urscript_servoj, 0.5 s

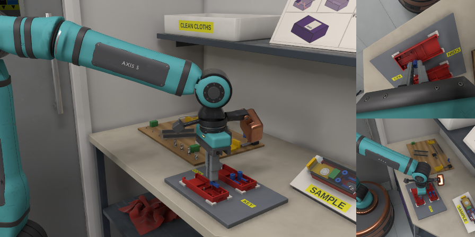R joints 38 -4 112 0 71 -21, 494 -333 62, 0 0 -100, 28 96 0, 12. Camera -48 -973 482, 54 78 -31, 82 -57 -2
servoj([0.6566, -0.0620, 1.9519, 0.0038, 1.2468, -0.3720])
rq_move(228)

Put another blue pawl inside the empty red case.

servoj([0.6565, -0.0560, 1.9708, 0.0037, 1.2224, -0.3721])
rq_move(236)
